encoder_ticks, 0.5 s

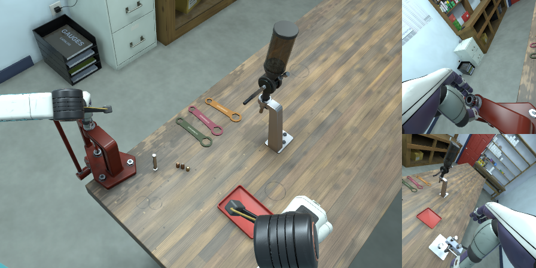R joints 127 49 -78 92 -92 99 -137, 520 -233 437, 0 0 -100, 100 0 0, 93, tips 15 -10 122, 21 103 119, 4 105 123, -13 105 119, -28 101 98. L joints 137 67 -126 112 70 -92 94, 503 399 205, 0 0 -100, -57 -82 0, 34, tips 15 -22 122, 21 -72 123, 4 -71 123, -13 -71 120, -28 -73 108. Torso joints 382. Camera 205 -257 1085, 46 36 -81, 68 -73 6
3498,2610,1157,3098,1003,3176,485,93,15,-10,122,21,103,119,4,105,123,-13,105,119,-28,101,98,3611,2810,620,3320,2843,1001,3119,34,15,-22,122,21,-72,123,4,-71,123,-13,-71,120,-28,-73,108,382

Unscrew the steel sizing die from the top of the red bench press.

3498,2610,1157,3099,1002,3176,485,93,15,-10,122,21,103,119,4,105,123,-13,105,119,-28,101,98,3594,2982,696,3289,3015,1293,2321,32,15,-24,122,21,-71,123,4,-71,123,-13,-71,120,-28,-73,108,382
